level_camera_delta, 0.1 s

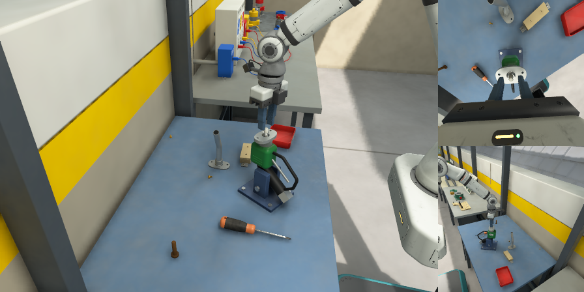R 138 489 867, 0 100 0, 72 0 69, 30. Base. Camera 744, 0 55 84, 100 0 0

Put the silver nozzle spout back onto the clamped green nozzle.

R484485513501514500503
